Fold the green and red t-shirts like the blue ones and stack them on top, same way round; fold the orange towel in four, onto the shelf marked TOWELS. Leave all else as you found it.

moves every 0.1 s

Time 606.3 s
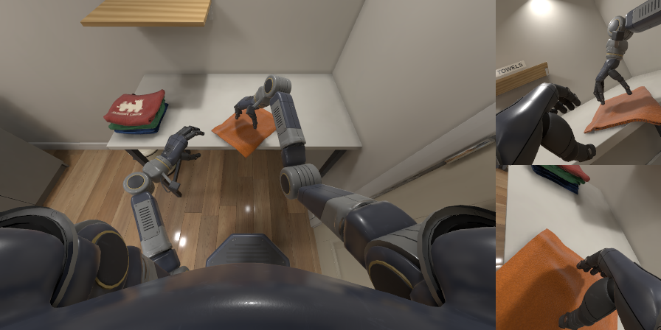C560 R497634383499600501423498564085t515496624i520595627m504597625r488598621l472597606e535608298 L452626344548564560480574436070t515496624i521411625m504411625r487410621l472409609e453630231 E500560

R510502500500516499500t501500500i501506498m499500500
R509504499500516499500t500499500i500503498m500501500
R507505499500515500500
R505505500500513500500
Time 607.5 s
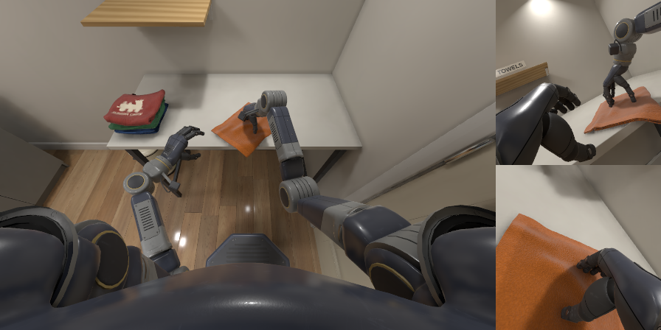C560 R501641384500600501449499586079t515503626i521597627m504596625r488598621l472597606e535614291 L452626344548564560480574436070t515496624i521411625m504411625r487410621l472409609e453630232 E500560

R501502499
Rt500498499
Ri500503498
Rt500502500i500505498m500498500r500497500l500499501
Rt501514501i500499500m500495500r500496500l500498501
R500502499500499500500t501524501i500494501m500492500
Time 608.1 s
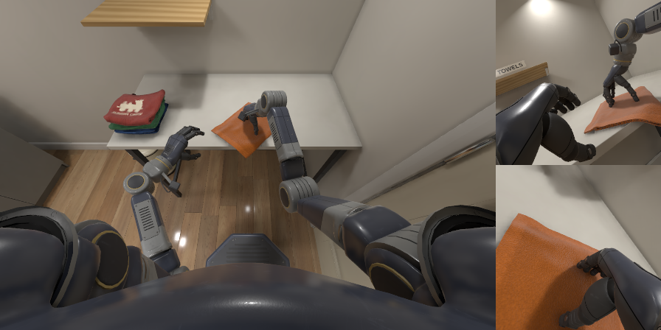C560 R501641384500600501449499586081t515499625i521596627m504596625r488596621l472596607e535614291 L452626344548564560480574436070t515496624i521411625m504411625r487410621l472409609e453630232 E500560

R500502499500497500500t501520501r500498500
R500502499499494500500t500510500i500498500m500495500r500497500l500497501
R499502498499492500500t500500499i500502498m500497500r500495500l500496502
R498503498500491500500t500495499r500494500l500496502
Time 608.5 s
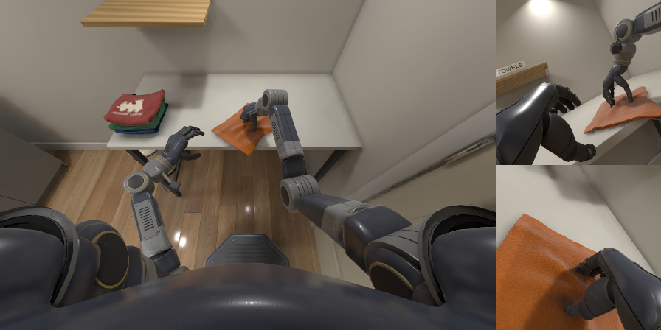C560 R501641384499600501443499582057t516516626i520589628m504588625r488592621l472593608e536613292 L452626344548564560480574436070t515496624i521411625m504411625r487410621l472409609e453630232 E500560

R498503498500489500500m500497500r500494500l500495501
R498502498499489499500i501500498m500496500r500494500l500494501
R498502498499489499500r500495500l500495500
R498501498500489500500t499498500m500497500r500496500l500497500
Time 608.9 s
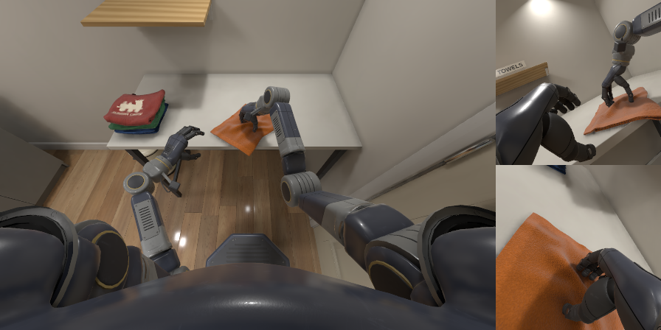C560 R500641384500600501431500573060t516512625i521590626m504585625r488585621l472586609e536611294 L452626344548564560480574436070t515496624i521411625m504411625r487410621l472409609e453630232 E500560

R498501498500488500500i500499500m500497500r500497500l500497500
R498501498500488500500m500498500
R498501498500489500500r500498500
R498502499500489500500
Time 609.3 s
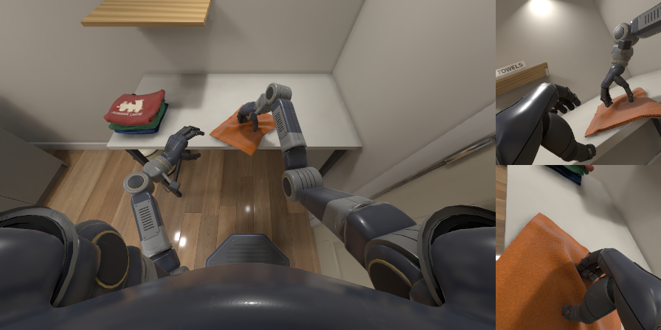C560 R499641383500600501420499561060t516510625i520589625m504582625r488582621l472583609e537609297 L452626344548564560480574436070t515496624i521411625m504411625r487410621l472409609e453630232 E500560

R498501499500489500500
R498501498499489500500
R498502498499489500500
R498501499500488500500t499500499
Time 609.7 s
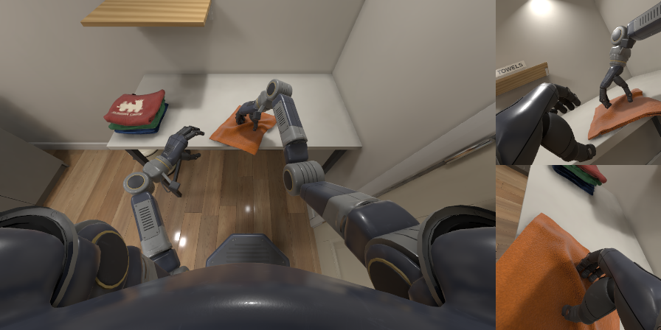C560 R498641383500600500412500547060t516510625i520589626m504582625r488581621l472583609e537605300 L452626344548564560480574436070t515496624i521411625m504411625r487410621l472409609e453630232 E500560

R498501498500488500500
R498502498500489500500
R498501498500489500500i501499500r500499500l500499500
R498501498500490500500t499501500m500499500
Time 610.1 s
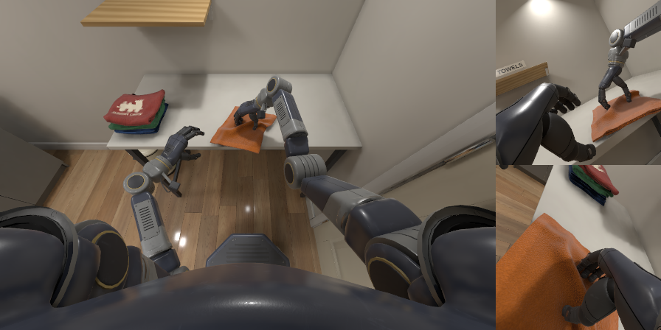C560 R497641383500600501405500533060t516510624i520589625m504582625r488581621l472583609e538601304 L452626344548564560480574436070t515496624i521411625m504411625r487410621l472409609e453630232 E500560

R498501498500492500500
R499501498500494500500l500499500
R500501499500496500500t500502500r500499500
Ri500499500
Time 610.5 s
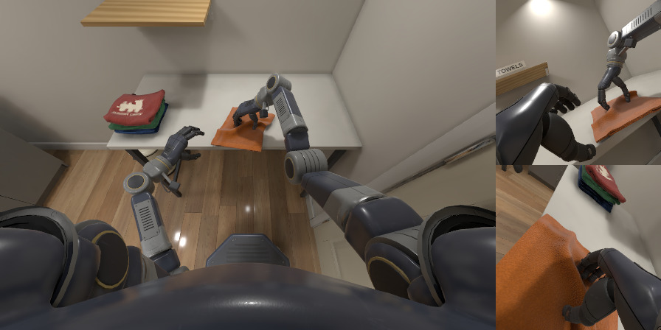C560 R496641383500600501403500524059t515510624i521588625m504580625r488580621l472581609e538599306 L452626344548564560480574436070t515496624i521411625m504411625r487410621l472409609e453630232 E500560

hold
R500501498
Rl500499500
hold
R500501498500498500500
R499501497500497500500
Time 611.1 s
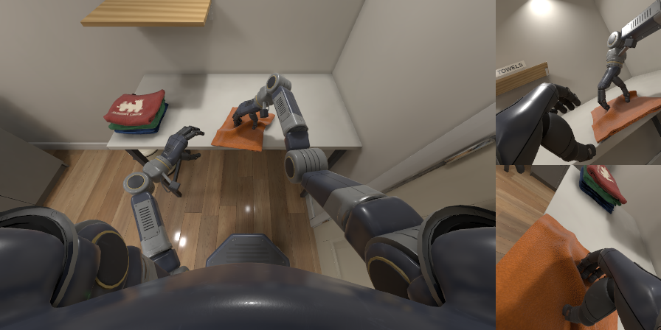C560 R496641383500600501403499523058t516511624i520588625m504580625r488579621l472581609e538598306 L452626344548564560480574436070t515496624i521411625m504411625r487410621l472409609e453630232 E500560

R499501496499496500500
R498501495499494500500
R498501494500493500500
R498501494500493500500
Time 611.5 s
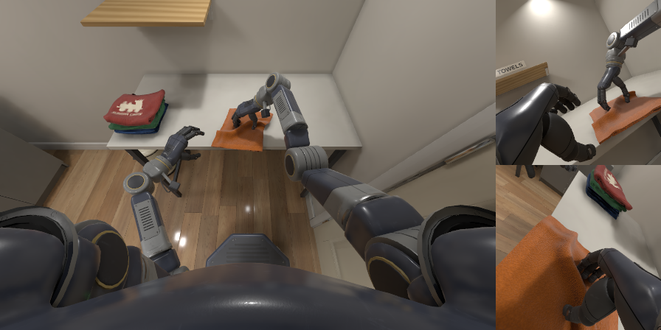C560 R495641382500600501401499515058t515511624i520588625m504580625r488579621l472581609e537597307 L452626344548564560480574436070t515496624i521411625m504411625r487410621l472409609e453630231 E500560

R498501495500493500500
R499500495500494500500
R499500495500495500500
hold
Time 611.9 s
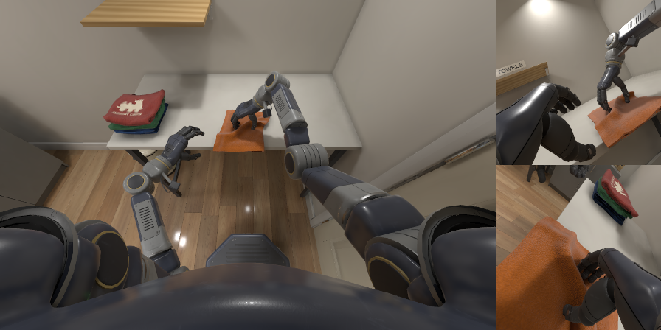C560 R495641381499600501400499507058t515511624i520588625m504580625r488579621l472581609e537596308 L452626344548564560480574436070t515496624i521411625m504411625r487410621l472409609e453630231 E500560

Rr500499500
hold
hold
R500499498
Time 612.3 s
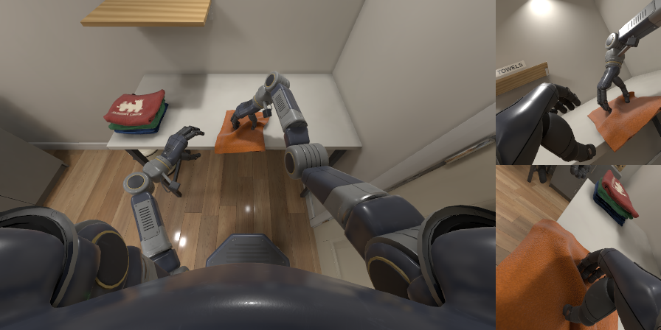C560 R495641381499600501400499507058t515511624i520588625m504580625r488578621l472581609e537595308 L452626344548564560480574436070t515496624i521411625m504411625r487410621l472409609e453630231 E500560

R500497498
R500494498
R500490499
R501487499500501501500m500499500
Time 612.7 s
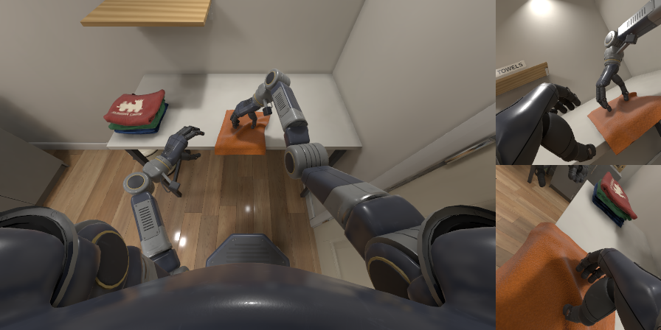C560 R494638380499600500400499507057t515511624i521588625m504580625r488578621l472581609e537595308 L452626344548564560480574436070t515496624i521411625m504411625r487410621l472409609e453630231 E500560

R502485499500502502500t500492500i500503500m500510500r500513500l501509500
R503485498500506504500t500485500i500510500m500517500r500516500l501515497
R505486497500510507500r500516500
R509486494500514509500r500509500l500508497
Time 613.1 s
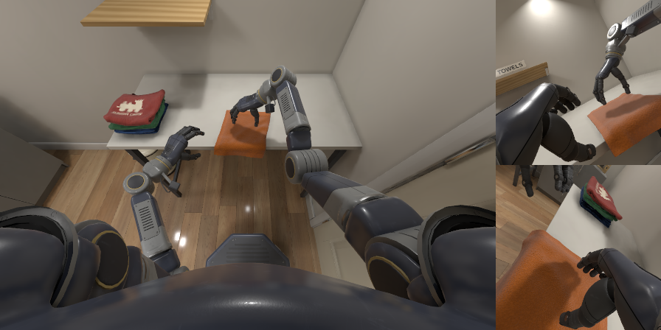C560 R496632380492600501402492518083t515498624i521597626m504596625r488595622l473592608e538599306 L452626344548564560480574436070t515496624i521411625m504411625r487410621l472409609e453630231 E500560

R512485492500516510500t500497500
R514486490500516510500l499505498
R516488489500515510500
R516490488500515510500
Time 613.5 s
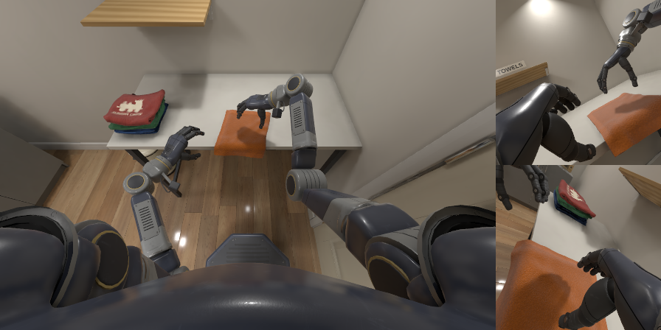C560 R501626376477597505412477541086t515496624i521597625m504597625r488597622l472598606e540610296 L452626344548564560480574436070t515496624i521411625m504411625r487410621l472409609e453630231 E500560

R514493487500515510500
R512496486502515510500
R511499486504514510500
R511500484505513510500
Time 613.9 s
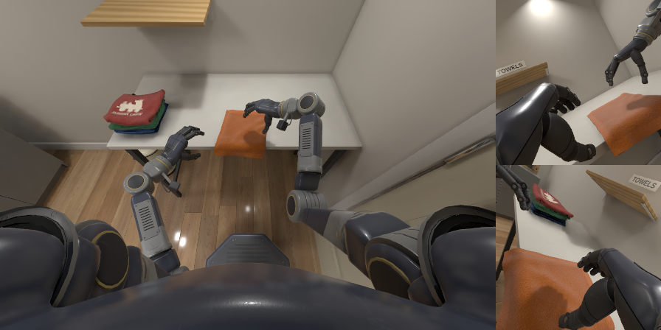C560 R506625371465592515427463558086t515496624i521597625m504597625r488597622l472598606e541620284 L452626344548564560480574436070t515496624i521411625m504411625r487410621l472409609e453630232 E500560

R510501483506512510500
R510501482507512510500
R509501481507512510500
R509501479507512510500
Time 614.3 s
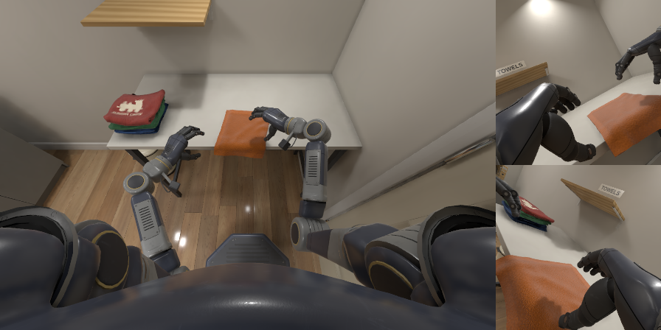C560 R510625364456584532446447565086t515496624i521597625m504597625r488597622l472598606e543628266 L452626344548564560480574436070t515496624i521411625m504411625r487410621l472409609e453630232 E500560

R508501479507512510500
R507501480507511509500
R506501482506509508500
R504500487504506506500
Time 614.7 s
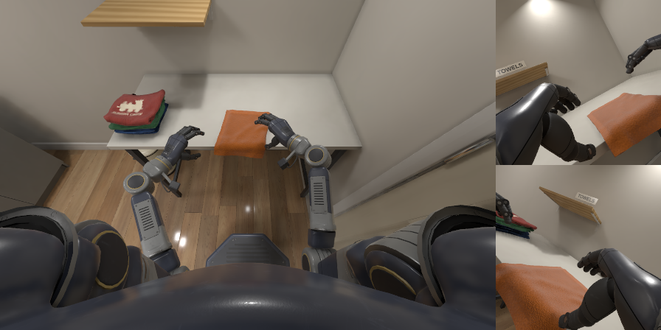C560 R513625357452575545462435566086t515496624i521597625m504597625r488597622l472598606e549631246 L452626345548564560480574436070t515496624i521411625m504411625r487410621l472409609e452630232 E500560

R502500492502504504500
R501500496
hold
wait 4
R500500500
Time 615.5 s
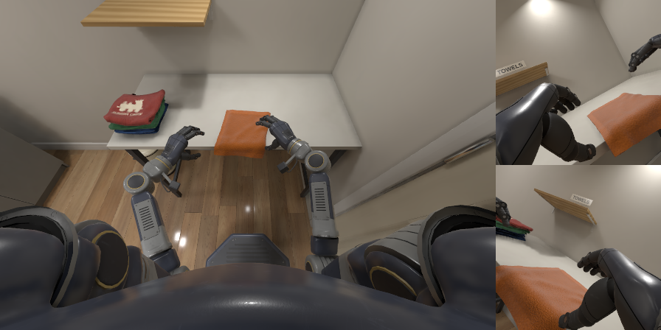C560 R513625355451572548467433567086t515496624i521597625m504597625r488597622l472598606e551631242 L452626345548565560480574436070t515496624i521411625m504411625r487410621l472409609e452630232 E500560

hold
R500500499
hold
hold
R500500497501501500500t500494500i500505500m500506500r500507500l500505498 L501500498501500500500t500503500i500497500m500497500r500497500l500497499
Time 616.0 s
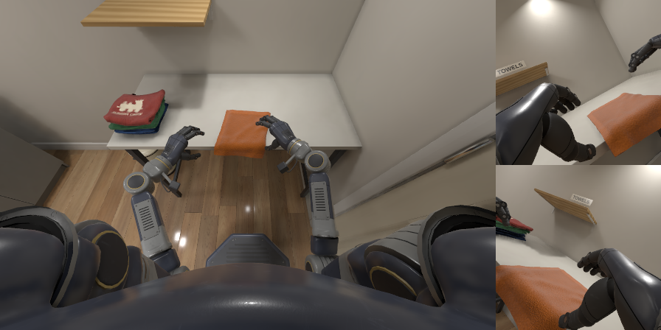C560 R513625355451572548467433567086t515496624i521598625m504597625r488597622l472598606e551631242 L452626345548564560480574436070t515496624i521411625m504411625r487410621l472409609e452630232 E500560

R500500494502501501500 L503500496502500500500
R499500488504501502500i500504499 L507501493503500499500
R499501483506502503500 L509503492503500499500
R498503481507503504500 L511505491504500499500
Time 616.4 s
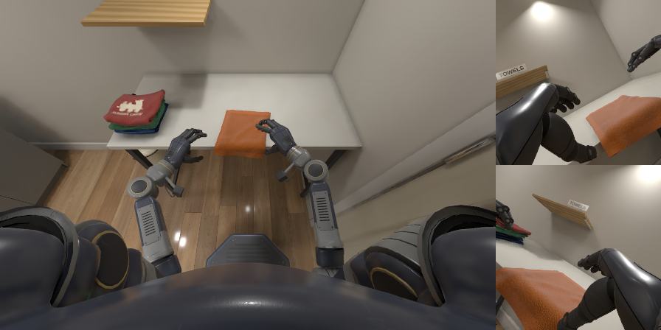C560 R513625350450567555471428563095t515490624i521600626m504603625r488604622l473601604e554630235 L455627342548561562481577439075t515499624i521408625m504408625r487407621l472406607e454629228 E500560

R497505481507503504500 L513506491505500498500
R498506483507503504500 L514508492505500498500
R498507485508503504500 L514509493505500498500
R498509489508503505500 L513509495505500499500
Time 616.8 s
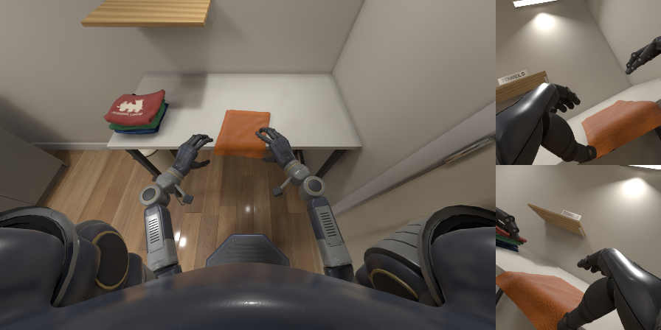C560 R512628344449557564479419555095t515490624i520599626m504603625r488604622l473601604e560628224 L461630339550555567483582445076t515499624i521408625m504408625r487407621l472406607e456627222 E500560

R498510493507503504500 L513510497505500499500
R497512496504502502500 L514512499
R496515498502501501500 L514514500
R496519500 L514516502
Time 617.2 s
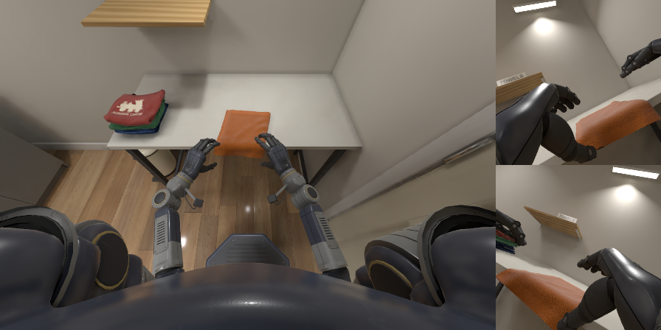C560 R511634343449552568483416552095t515490624i520599626m504603625r488604622l473601604e558627221 L467636339550553569484584448076t515499624i521408625m504408625r487407621l472406607e457626220 E500560

R496522501 L515518503
R496524501 L514518505
R496523501 L512516506
R497518501 L509512507
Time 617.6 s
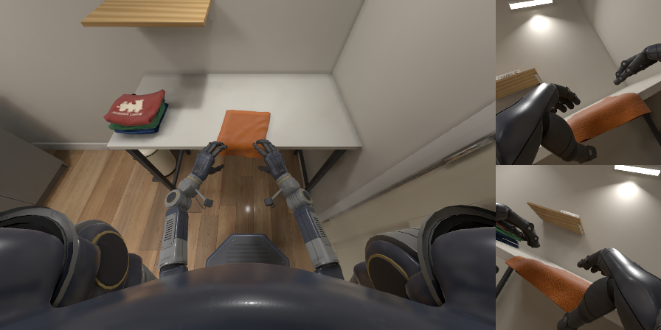C560 R509644343448552568483416551095t515490624i520599626m504603625r488604622l473601604e556627222 L473643342550553569483584448076t515499624i521408625m504408625r487407621l472406607e456627221 E500560

R497513503 L506509508
R497510509 L504506512
R498508515 L503504516
R499506520 L502503519
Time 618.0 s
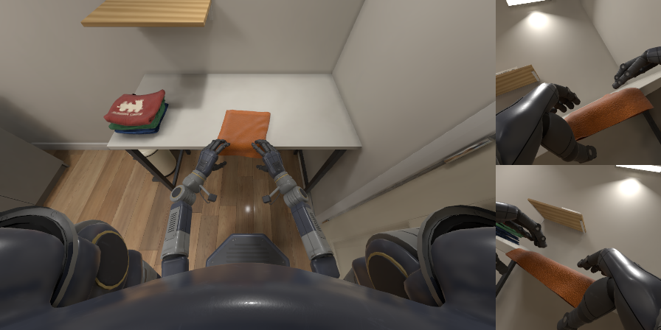C560 R508649348448552568483416551095t515490624i520599626m504603625r488604622l473601604e554629227 L475646348550553569484584448076t515499624i521408625m504408625r487407621l472406607e453629226 E500560

R499504521 L502503519
R500502520 L502501518
R500500517 L502499516
R500499516 L501499514
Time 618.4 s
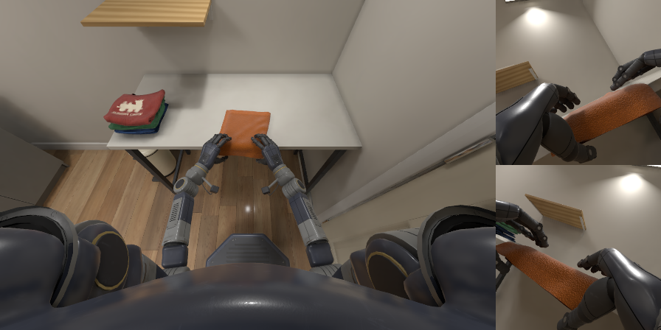C560 R507650357448552568483416551095t515490624i520599626m504603625r488604622l473601604e553631236 L475647356550553569483584448076t515499624i521408625m504408625r487407621l472406607e450630233 E500560

R500499515 L500499513
R501498511 L500499509
R501497506 L500498505
R500494501 L500496500
